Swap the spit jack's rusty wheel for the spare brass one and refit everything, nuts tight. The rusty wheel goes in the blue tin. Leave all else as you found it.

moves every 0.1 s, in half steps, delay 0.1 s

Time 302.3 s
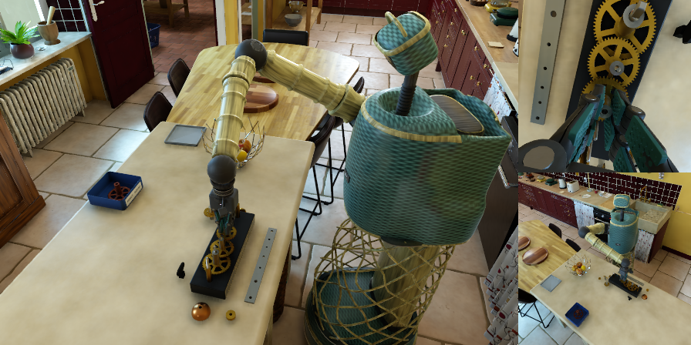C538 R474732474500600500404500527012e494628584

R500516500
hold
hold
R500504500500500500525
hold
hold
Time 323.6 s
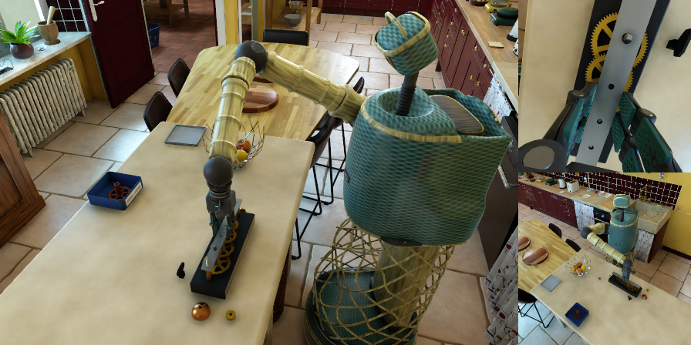C538 R472728469500600500404500526032e495627579

hold
hold
R500504500500500500520
hold
hold
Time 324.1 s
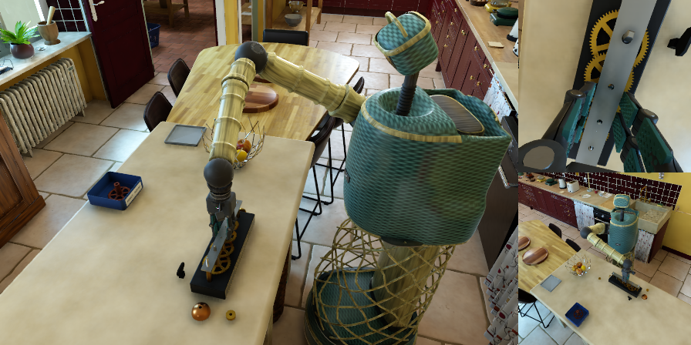C538 R472729469500600500404500527052e495627579

hold
R502494500
R502468504
R501446516500498500500
R500452552500496500500
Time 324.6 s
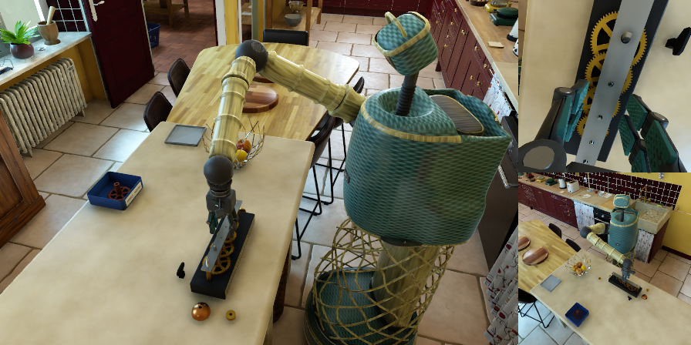C538 R472723470500600499403500526052e496624582

R500476590500492500500
R497494608500490500500
R498508612500492500500
R500514610502492500500
R500514610502490500500
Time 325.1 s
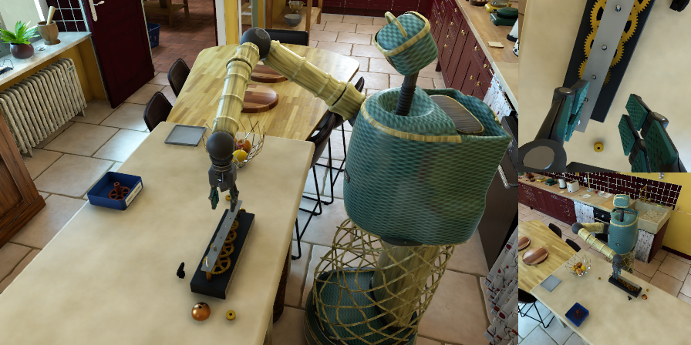C538 R472721498499600499402499518052e500623609

R498512610502490498500
R498512610502492498500
R499512608502492500500
R501516608502490500500
R501534598500492498500
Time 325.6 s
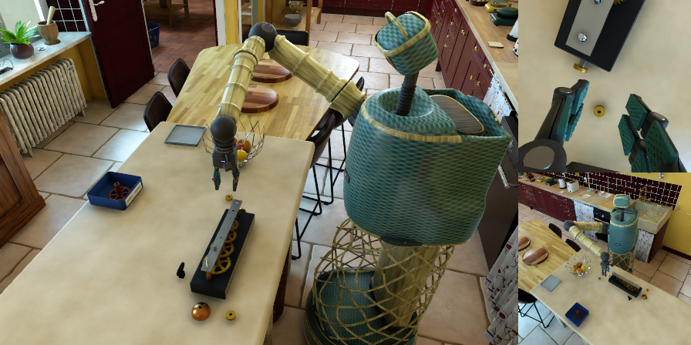C538 R472725529500600499400500509052e509627637

R498556582500494500500
R497562550502496500500
R501556520
R500530502
R500510498
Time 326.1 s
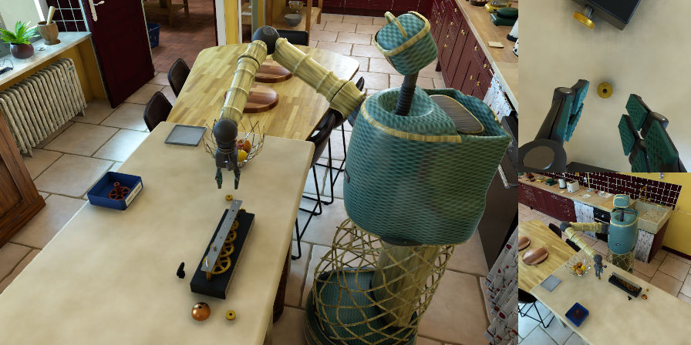C538 R472739541500600500400500506052e510635646

hold
R500498500
hold
hold
hold
hold
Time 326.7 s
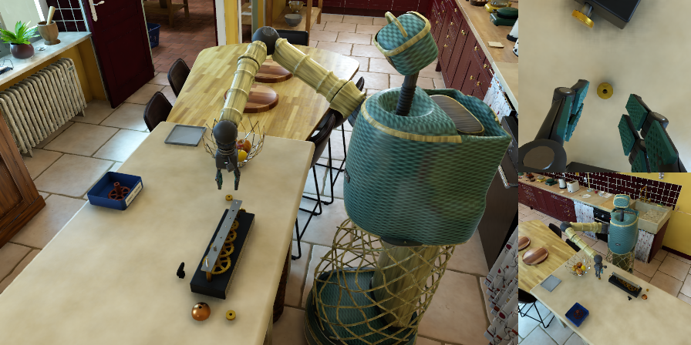C538 R472739541500600500400500506052e510635646

R500500498
hold
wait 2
R500518500500498500496
R500538500
R500554500
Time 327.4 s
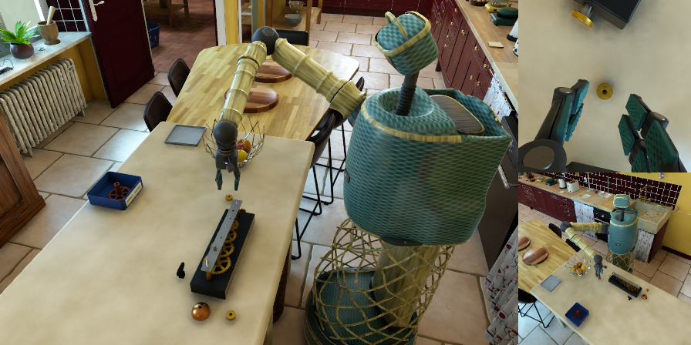C538 R472742541500600500400500505048e508636645

R500558500
R500552500
R500536498
R500520498
hold
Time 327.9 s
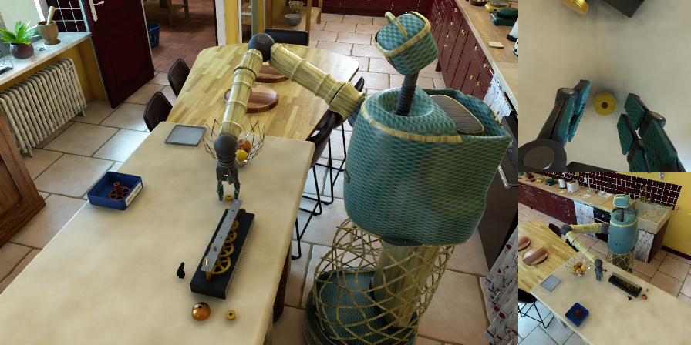C538 R472754541500600500400500505048e505641643

hold
hold
hold
R500498500500500500460
R500498500500500500460
R502500500500500500460
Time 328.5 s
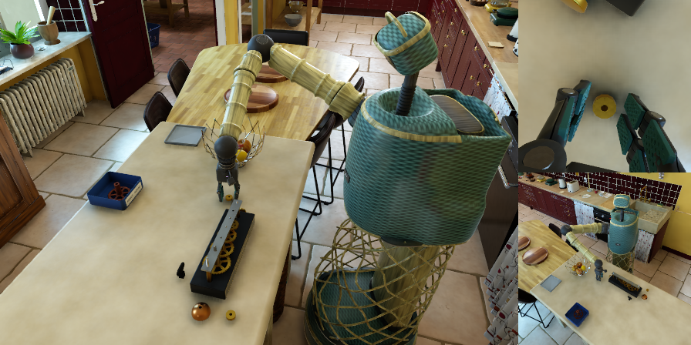C538 R471755541500600500400500505032e505641643

R502500500500500500490
R500496500500500500490
R500470500500500500490
R500436498500498500500
R503408492500488500500
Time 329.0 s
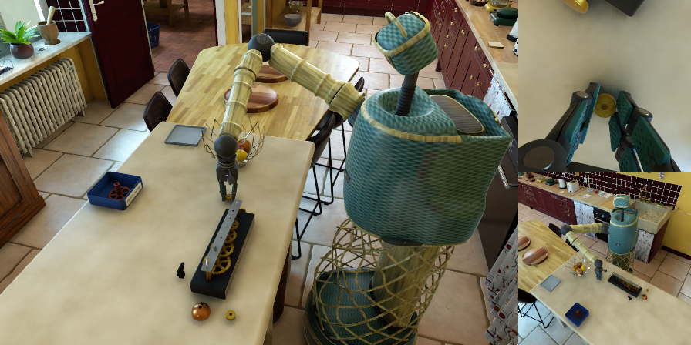C538 R471750542500600500400500505025e507638644

R505398484500472500500
R508406472502444500500
R511424459502420500500
R513452451502406500500
R516476449502402500500
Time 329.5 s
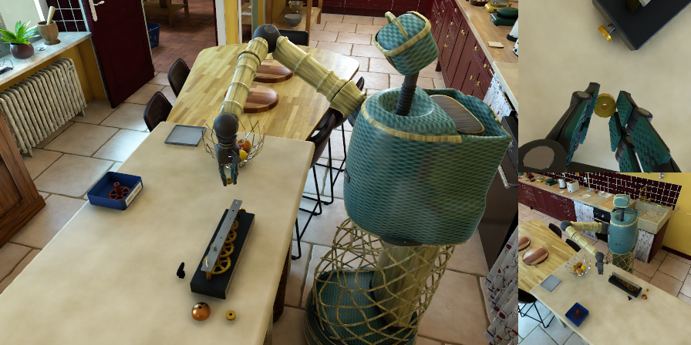C538 R473726534499600500410499457025e509632642

R516488449500400500500e472524472
R514492449500398498500e470528472
R514492449500400500500e472524468
R514492449500402500500
R516492449500400500500
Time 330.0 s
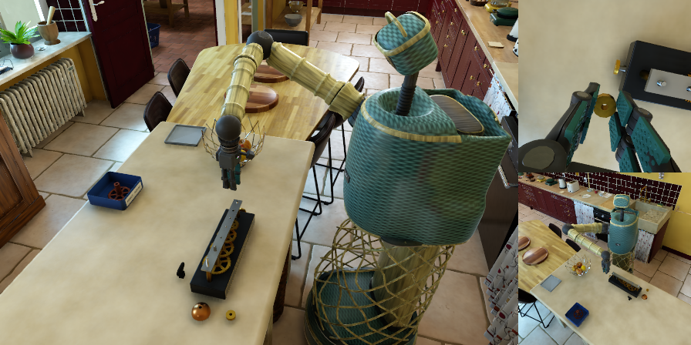C538 R477723520500600500484500401025e502638634

R514490449500400500500
R514492449500400500500
R513492453500402502500
R511494461500420502500
R508494470500442500500
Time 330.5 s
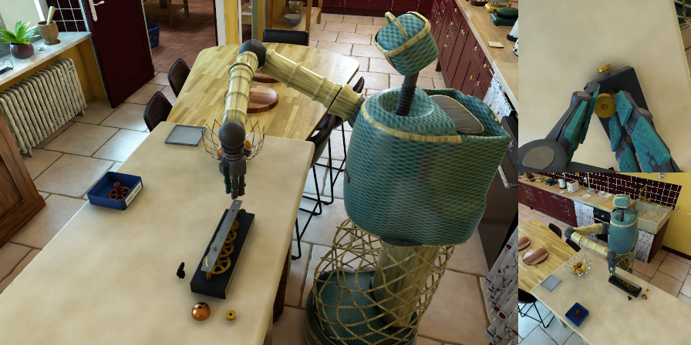C538 R481721507500600500570500428025e495642624

R505498484500468500500
hold
R502498500498500500500
hold
R500502500
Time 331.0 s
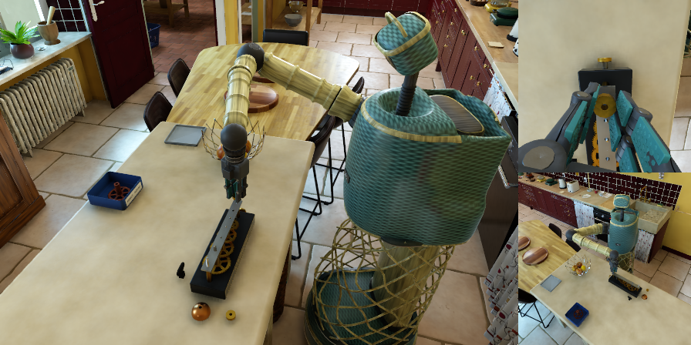C538 R482720504500600499582500443025e495643622

R500512500
R502520500
R502520500
R500516500
R500512502
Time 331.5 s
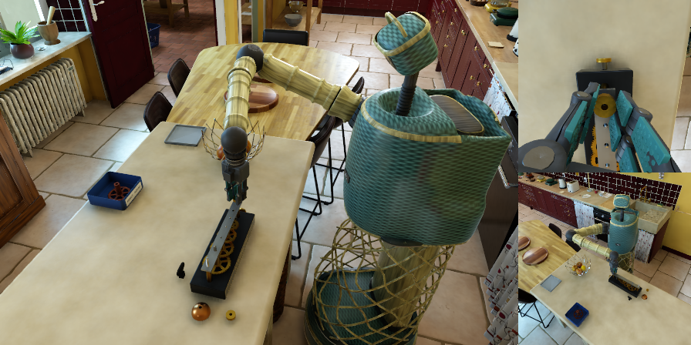C538 R482724504500600499582499443025e494645622

R500508502
hold
hold
R500498502
R500488502
R500486502
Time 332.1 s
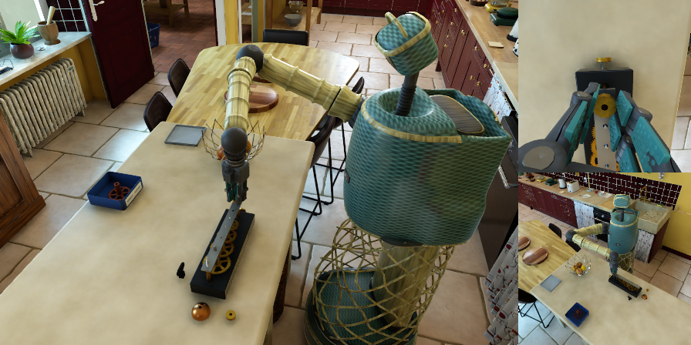C538 R482724504500600499582499443025e494645622

hold
hold
R498496500
R496510496
R496510496
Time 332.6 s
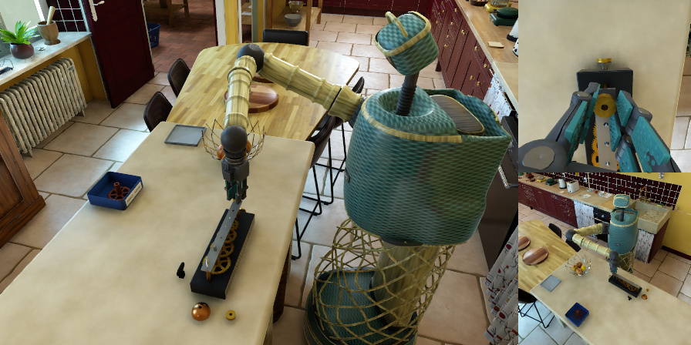C538 R481723504500600499582500443025e494645622

R500504498
hold
hold
R502494500
R502484500
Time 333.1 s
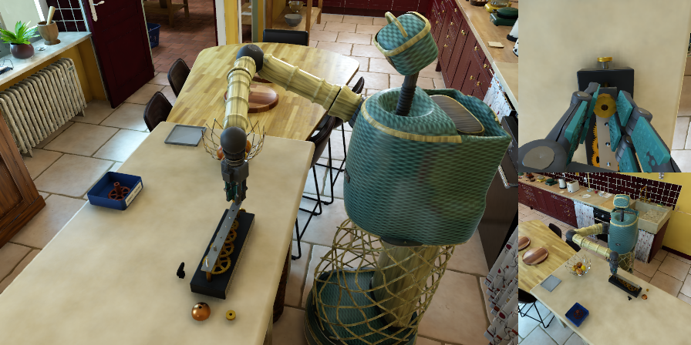C538 R481723504500600499582500443025e494644622

R500484500
hold
R500500498
hold
hold
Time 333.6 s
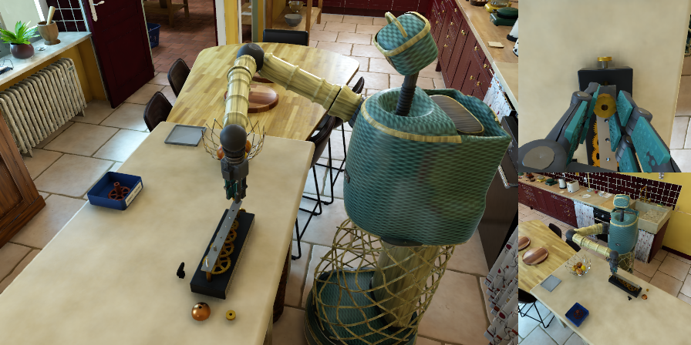C538 R481721504500600499582500443025e494644622

hold
hold
R500500502
hold
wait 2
R500510496502500500500
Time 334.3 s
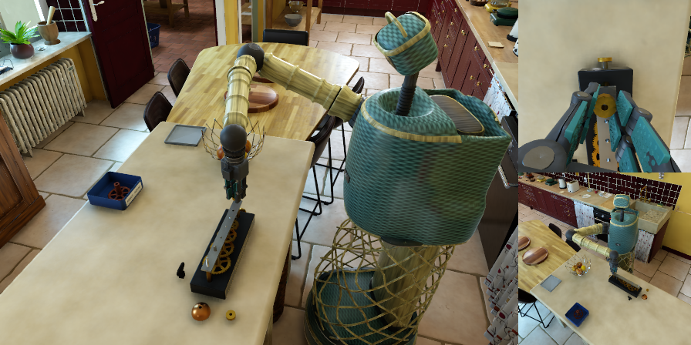C538 R481721504500600499582500443025e494644622

R500520494
R500522496
R500518498
hold
hold
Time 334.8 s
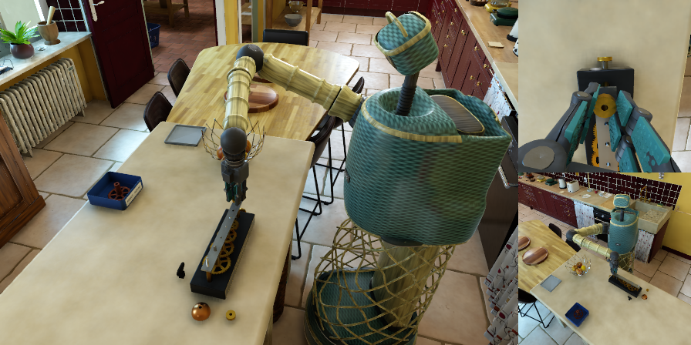C538 R481723503499600500582501443025e494644621

R500518500
hold
R500516500
R500506500
R500498500
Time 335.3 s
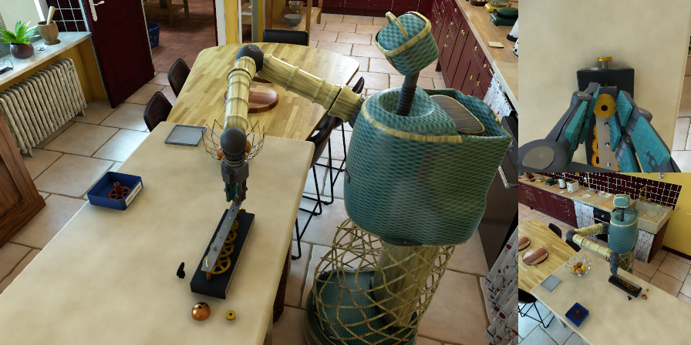C538 R481723503500600500582500443025e494644621

R500496500
hold
R502496498
hold
hold
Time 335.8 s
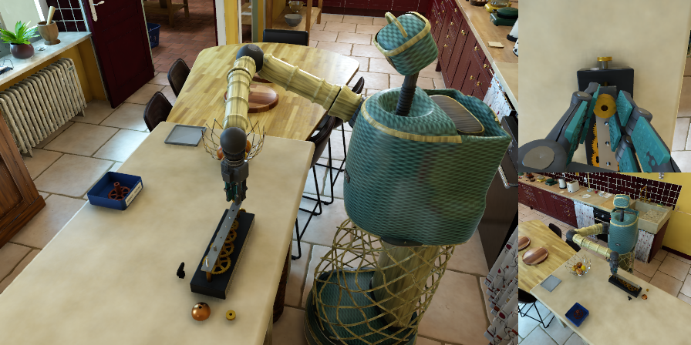C538 R481723503500600500582500443025e494644621

hold
R502506502
R504512502
R504512500
R500512500
R500512498500500498500
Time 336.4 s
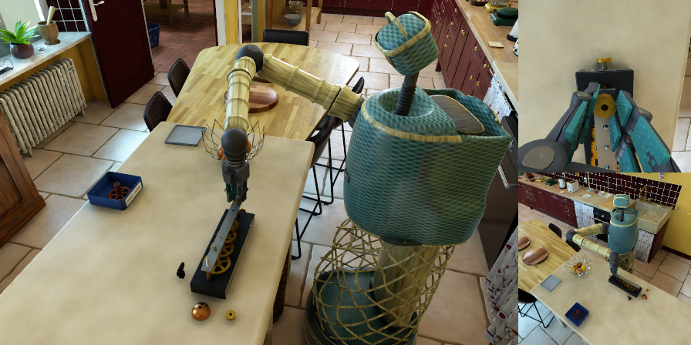C538 R482724504500600500582500443025e494645621

hold
hold
R500500500
R500492500
R500490500
hold
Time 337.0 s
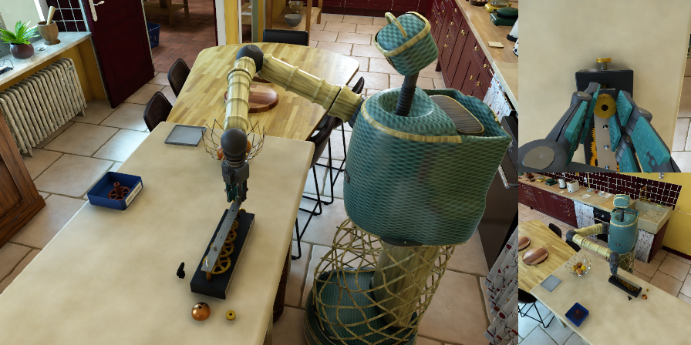C538 R482724504500600500582500443025e494645621

hold
R498496498
R498508496
R498508496
hold
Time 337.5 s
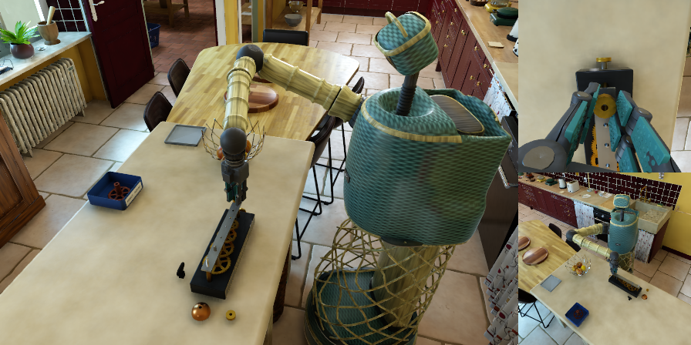C538 R482723504501600500582500443025e494644621

hold
R498494498
R498486498
R500486498
hold
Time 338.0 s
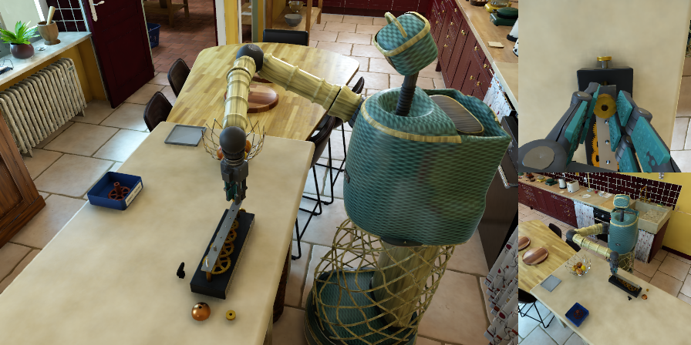C538 R481722503500600500582500443025e494644621

hold
hold
hold
R502510502
R502518504
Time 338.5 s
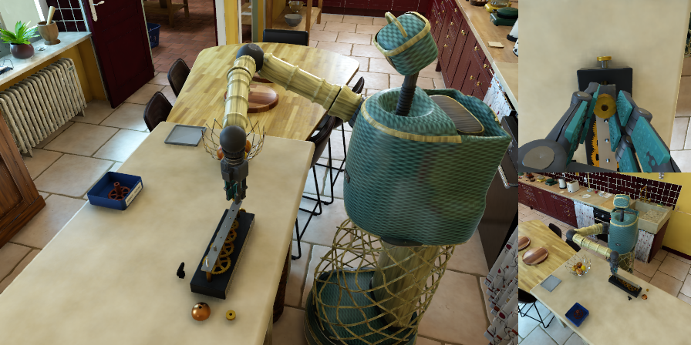C538 R482722503500600500582500443025e494644621

R502520504
R500516502
R498512500
hold
hold
R498500502
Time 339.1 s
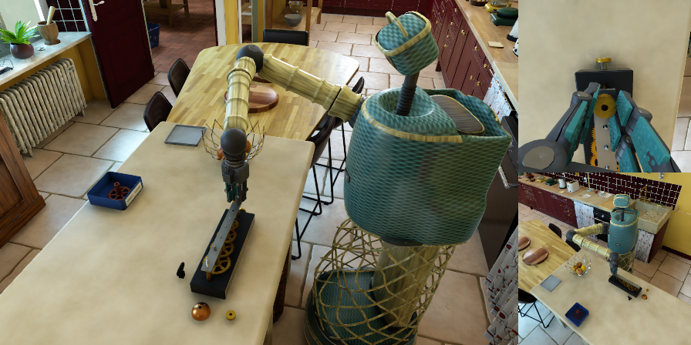C538 R482724504500600500582500443025e494645622

R498492502
R498490502
R498490502500500502500
hold
hold
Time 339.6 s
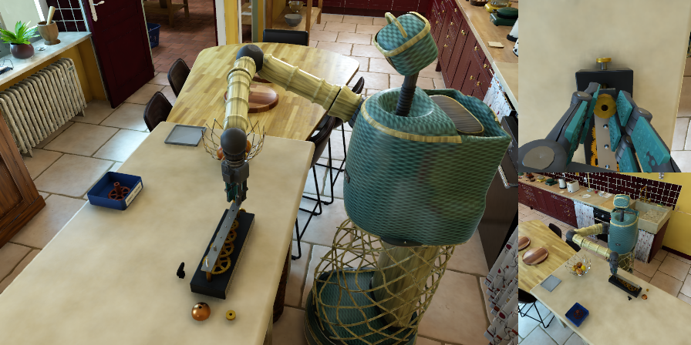C538 R482723504500600500582500443025e494644622

hold
R500500498
hold
R500500498
R500500498
hold
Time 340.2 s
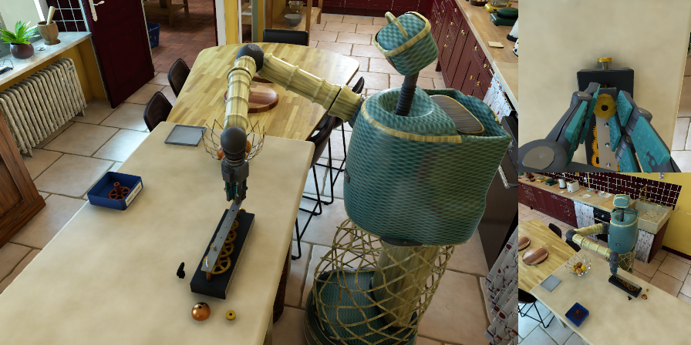C538 R481723504500600500582500443025e494644622

hold
R502504498
R504510498
R504508498
hold
hold
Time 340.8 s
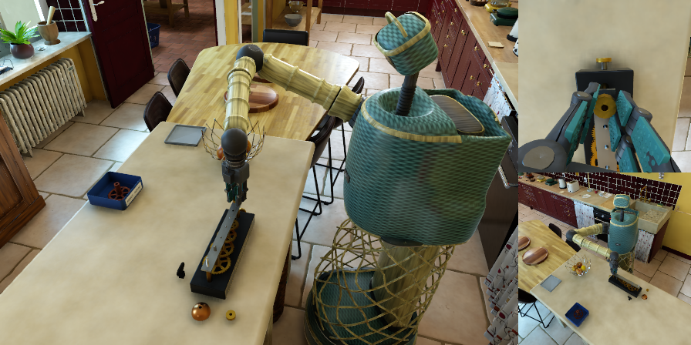C538 R482724504500600500582500443025e494644621

R500502498500544498500e500498500
R500502500498588498500
R500502500498602500500
R500502498500604500500
R500502498500604498500
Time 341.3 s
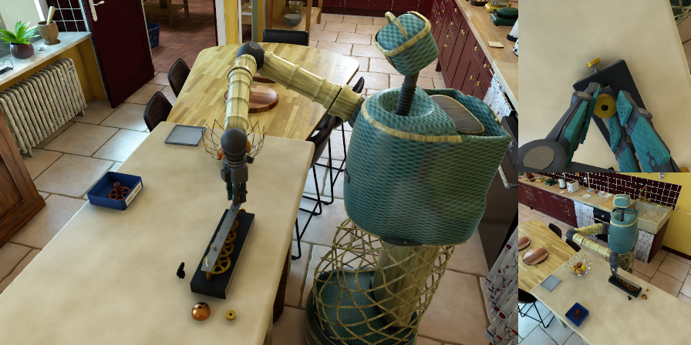C538 R482724504500600500534500406025e496639620

R500502498500604498500
R500502498500604500500
R502502500500604500500
R502502500498602500500
R502502498498604500500
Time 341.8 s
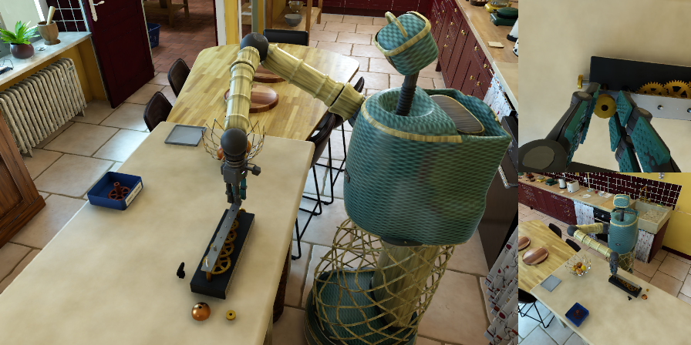C538 R482724504500600500440500420025e499629617

R502502498500604500500
R502502498500604500500
R502502498500604500500
R502502498500606498500
R502502498498606498500
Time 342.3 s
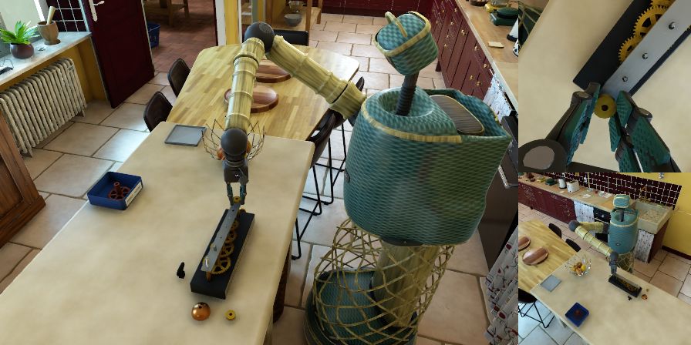C538 R482724504500600500400500507025e505617611

R502502498500608500500
R502502498500608500500
R502502498500610498500e535444458
R502502498500608498500
R502502498500608500500
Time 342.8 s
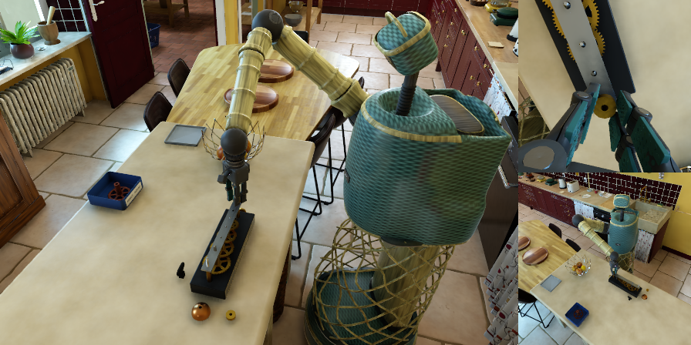C538 R482724504500600500456501590025e513603601

R502502498500608500500
R502502498500608500500
R502504498500608500500e549448431
R502504498500608498500
R504504498500608498500
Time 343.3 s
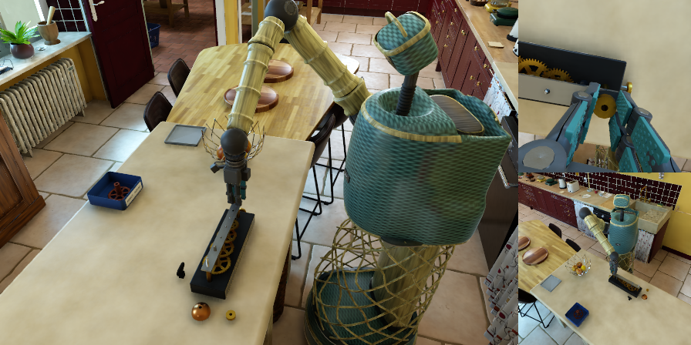C538 R482724504500600499555501584025e526589585

R504504498502608500500
R502504498502588500500e545468427
R502502498502544500500
hold
R502502498500500498500
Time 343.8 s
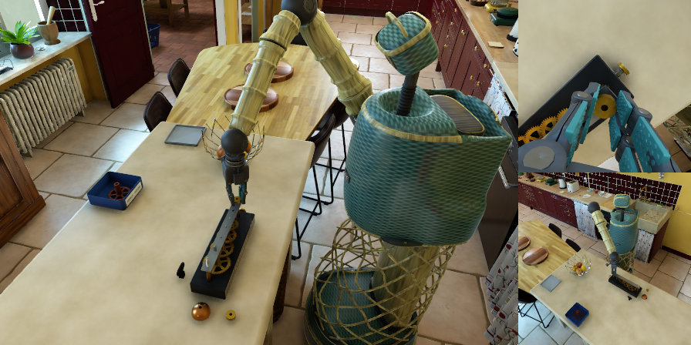C538 R482724504499600500596500526025e535582572

hold
hold
R502504498500452500512
R502502498500406500500
R500502500500390498500e445542576
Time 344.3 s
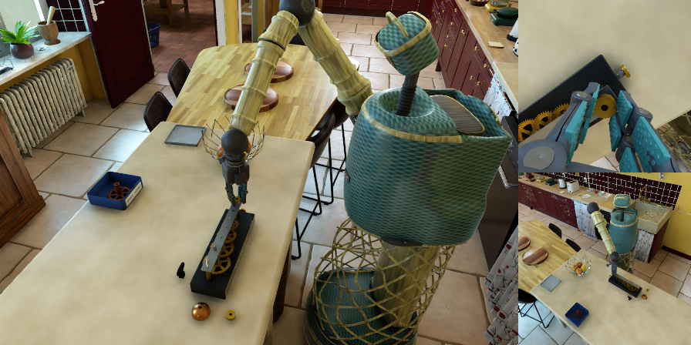C538 R482725504499600500582500557037e530586579

R498500502500390498500
R500498498500392500500
R500498498500392500500
R500500500500392500500e456552559
R500502500500392500500
